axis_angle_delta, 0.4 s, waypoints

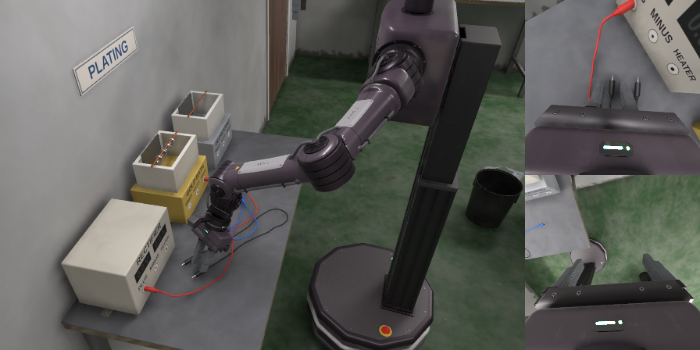R 462 -390 447, 0 0 -100, 0 -100 0, 110. L 483 525 42, 25 43 -87, 86 -51 0, 28. Base. Camera 80 1158 925, 26 -74 -62, -95 -32 -1

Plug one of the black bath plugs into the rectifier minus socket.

right position: 0.0 0.0 0.0; rotation: 0.73 0.68 0.11 0.1
left position: 0.0 0.0 -2.5; rotation: -0.48 -0.66 -0.57 0.1
base: 0.0 0.0 0.0
